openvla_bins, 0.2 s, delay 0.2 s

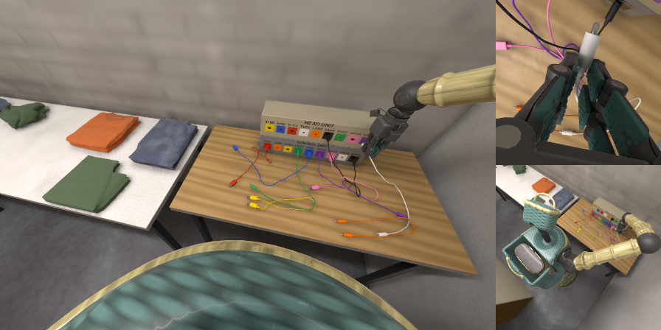R 476 -57 698, 0 61 79, 100 1 -2, 13. Base. Camera 701, 0 -65 -76

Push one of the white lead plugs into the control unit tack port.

126 151 166 127 130 132 0 128 128 128
